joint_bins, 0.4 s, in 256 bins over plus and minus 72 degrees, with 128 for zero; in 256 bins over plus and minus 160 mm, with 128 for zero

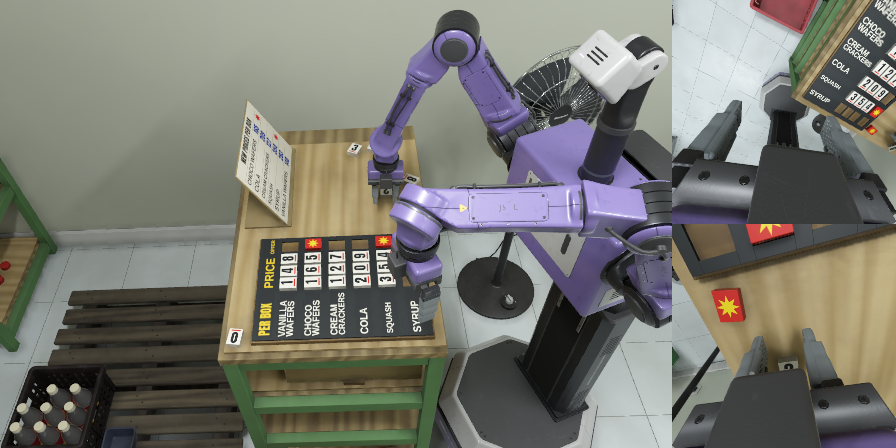R joints 156 13 -31 133 12 -24 -101, 322 -413 85, 1 1 -100, 93 -38 0, 43. L joints 159 3 28 78 20 -102 58, 500 100 404, 0 0 -100, 0 -100 0, 94. Torso joints 787. Base. Camera 801 624 1262, -20 -63 -75, -93 35 -5

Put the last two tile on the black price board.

127 144 113 119 121 130 117 116 128 128 128 128 128 128 128 255 128 128 128 128
